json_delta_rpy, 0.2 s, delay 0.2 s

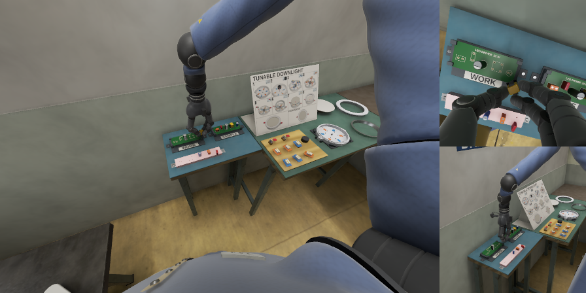R 677 -1 73, 3 1 -100, 45 -89 1, 8, tips 0 -18 176, 15 18 179, -15 6 176. Camera 135 -14 556, 66 -9 -74, -14 -99 0

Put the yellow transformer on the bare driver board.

{"arm": {"position": {"x": 6.1, "y": 15.4, "z": -2.9}, "rotation": {"roll": -0.5, "pitch": -0.2, "yaw": 17.0}, "grip": 0.00}}
